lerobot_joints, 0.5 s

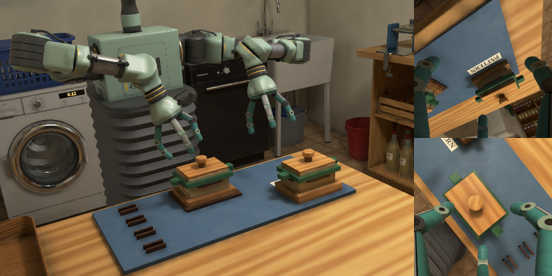R joints 110 28 -111 124 -121 64 -27, 457 -23 168, 30 31 -90, 40 -90 -18, 95, tips 0 -56 147, 47 27 147, -48 28 147. L joints 78 62 -71 137 -151 116 122, 437 279 162, 40 3 -91, 0 100 4, 138, tips 0 76 147, 67 -39 147, -67 -39 147. Torso joints 341. Base. Camera 1539 -467 622, -85 40 -35, 45 89 -8
{"right_j1.pos": 109.8, "right_j2.pos": 27.9, "right_j3.pos": -111.0, "right_j4.pos": 124.3, "right_j5.pos": -121.3, "right_j6.pos": 64.2, "right_j7.pos": -27.1, "right_grip.pos": 67, "right_thumb_x.pos": 0.0, "right_thumb_y.pos": -56.0, "right_thumb_z.pos": 146.5, "right_index_x.pos": 47.2, "right_index_y.pos": 27.3, "right_index_z.pos": 147.0, "right_middle_x.pos": -48.1, "right_middle_y.pos": 27.6, "right_middle_z.pos": 146.9, "left_j1.pos": 77.7, "left_j2.pos": 61.9, "left_j3.pos": -70.9, "left_j4.pos": 137.3, "left_j5.pos": -150.5, "left_j6.pos": 116.3, "left_j7.pos": 122.4, "left_grip.pos": 97, "left_thumb_x.pos": 0.0, "left_thumb_y.pos": 76.5, "left_thumb_z.pos": 147.2, "left_index_x.pos": 67.0, "left_index_y.pos": -38.6, "left_index_z.pos": 146.8, "left_middle_x.pos": -66.6, "left_middle_y.pos": -38.8, "left_middle_z.pos": 147.1, "t1.pos": 340.8, "forward.pos": 0.0, "left.pos": 0.0, "turn_left.pos": 0.0}

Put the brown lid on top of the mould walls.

{"right_j1.pos": 121.9, "right_j2.pos": 40.3, "right_j3.pos": -112.7, "right_j4.pos": 134.0, "right_j5.pos": -115.4, "right_j6.pos": 70.0, "right_j7.pos": -35.2, "right_grip.pos": 73, "right_thumb_x.pos": 0.0, "right_thumb_y.pos": -60.0, "right_thumb_z.pos": 146.3, "right_index_x.pos": 51.5, "right_index_y.pos": 30.2, "right_index_z.pos": 146.7, "right_middle_x.pos": -52.3, "right_middle_y.pos": 29.5, "right_middle_z.pos": 146.7, "left_j1.pos": 77.7, "left_j2.pos": 61.9, "left_j3.pos": -70.9, "left_j4.pos": 137.1, "left_j5.pos": -150.4, "left_j6.pos": 116.2, "left_j7.pos": 122.3, "left_grip.pos": 97, "left_thumb_x.pos": 0.0, "left_thumb_y.pos": 76.4, "left_thumb_z.pos": 147.2, "left_index_x.pos": 66.9, "left_index_y.pos": -38.6, "left_index_z.pos": 146.9, "left_middle_x.pos": -67.2, "left_middle_y.pos": -39.6, "left_middle_z.pos": 147.0, "t1.pos": 339.9, "forward.pos": 0.2, "left.pos": 0.0, "turn_left.pos": 0.0}
